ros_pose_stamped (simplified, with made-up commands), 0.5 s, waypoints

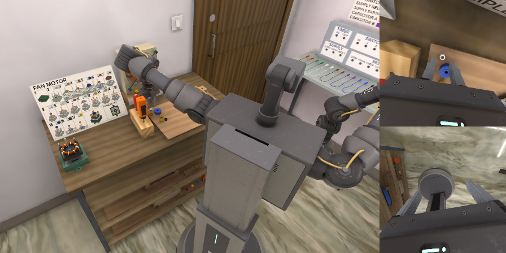R 342 -180 914, 0 0 -100, 0 -100 0, 110. L 227 714 879, 0 0 -100, 96 -29 0, 33. Base. Camera -587 -133 1762, 61 42 -67, 58 -81 2
right_pose: {position: {x: 0.3419, y: -0.1797, z: 0.9139}, orientation: {x: -1.000, y: 0.000, z: -0.001, w: 0.001}}
right_gripper: {position: 0.1100}
left_pose: {position: {x: 0.2266, y: 0.7142, z: 0.8794}, orientation: {x: 0.804, y: 0.595, z: 0.001, w: 0.001}}
left_gripper: {position: 0.0325}
base: {forward: 0.0000, left: 0.0000, turn_left: 0.000}

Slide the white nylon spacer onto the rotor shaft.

right_pose: {position: {x: 0.3418, y: -0.1801, z: 0.9141}, orientation: {x: -1.000, y: 0.000, z: -0.001, w: 0.001}}
left_pose: {position: {x: 0.2260, y: 0.7164, z: 0.8487}, orientation: {x: 0.804, y: 0.594, z: 0.002, w: 0.001}}
base: {forward: 0.0001, left: 0.0000, turn_left: 0.000}
